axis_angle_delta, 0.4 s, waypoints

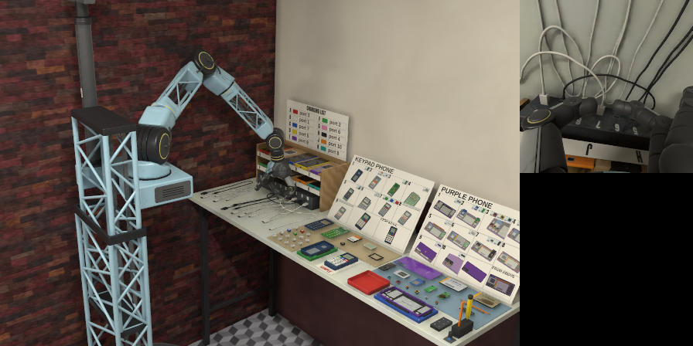R 781 144 46, 17 2 -98, -22 98 -2, 23, tips 0 -26 159, 30 125 157, 0 20 160, -30 124 157. Camera -784 -1841 1063, 55 76 -34, 81 -58 1

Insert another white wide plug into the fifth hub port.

position: -4.0 0.2 1.4; rotation: 0.05 0.04 1.00 29.8; gripper: 2.1; thumb: 0.0 0.3 -0.1; index: 0.0 0.1 0.0; middle: 0.0 0.1 0.0; ring: 0.0 0.1 -0.1
